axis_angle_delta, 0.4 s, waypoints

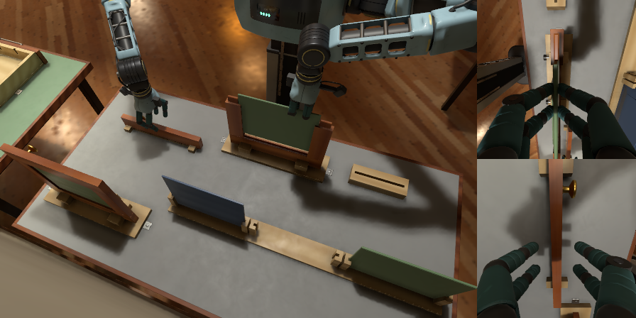R 393 -349 98, 0 0 -100, -100 0 0, 48, tips 19 -32 131, 19 32 131, -19 32 131, -19 -32 131. L 331 128 260, -4 -2 -100, 100 -1 -4, 0, tips 18 6 130, 19 -9 131, -19 -8 131, -19 7 130. Base. Camera 875 212 910, -46 -25 -85, -38 92 -6

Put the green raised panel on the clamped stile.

right position: 0.0 0.0 0.0; gripper: 4.8; thumb: 0.0 0.0 0.0; index: 0.0 -0.1 0.1; middle: 0.0 -0.1 0.1; ring: 0.0 0.1 0.1
left position: -0.1 -0.1 -3.3; rotation: -0.91 -0.40 -0.10 0.5; thumb: 0.0 -3.0 -2.0; index: 0.0 4.3 -4.1; middle: 0.0 4.4 -4.0; ring: 0.0 -4.1 -3.7
